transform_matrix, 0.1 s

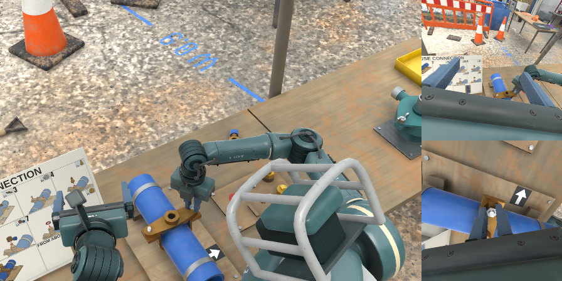R 460 -7 147, 1 0 -100, -85 -53 -1, 16. L 330 291 535, 90 -33 -29, -35 -94 -1, 110. Base. Camera -317 457 1327, 58 -39 -71, -54 -84 2
right matrix: 0.527 -0.850 0.009 0.460 -0.850 -0.527 0.002 -0.007 0.003 -0.008 -1.000 0.147; gripper: 0.016
left matrix: 0.268 -0.346 0.899 0.330 -0.114 -0.938 -0.327 0.291 0.957 -0.014 -0.291 0.535; gripper: 0.110
base: 0.000 0.000 0.000

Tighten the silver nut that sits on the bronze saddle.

right matrix: 0.556 -0.831 0.009 0.460 -0.831 -0.556 0.002 -0.007 0.003 -0.008 -1.000 0.147; gripper: 0.027
